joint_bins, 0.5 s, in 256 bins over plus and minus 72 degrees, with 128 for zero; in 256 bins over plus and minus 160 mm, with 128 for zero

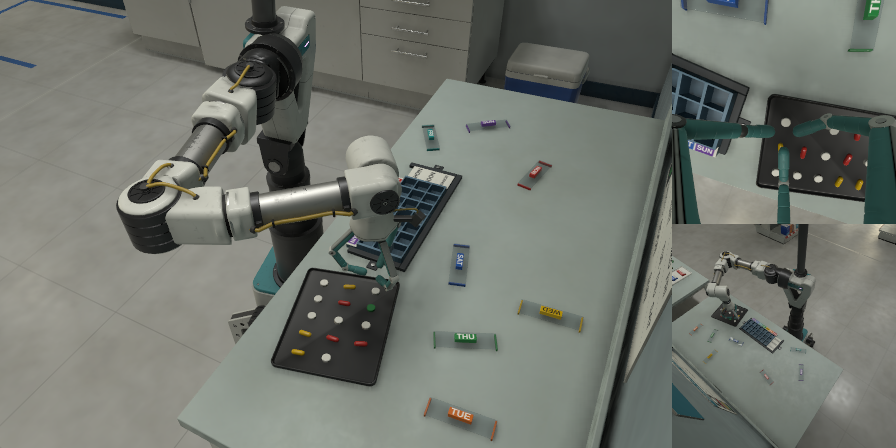R joints 84 92 -77 120 -89 91 -45, 364 -396 887, 0 0 -100, -28 -96 0, 27, tips 0 -20 167, 18 10 168, -18 10 168. Torso joints 283. Base. Camera 588 -1121 1744, -28 68 -68, 95 32 -7

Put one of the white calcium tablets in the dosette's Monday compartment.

121 127 124 127 123 119 128 39 128 128 128 128 128 128 128 128 128 128 128 128 128
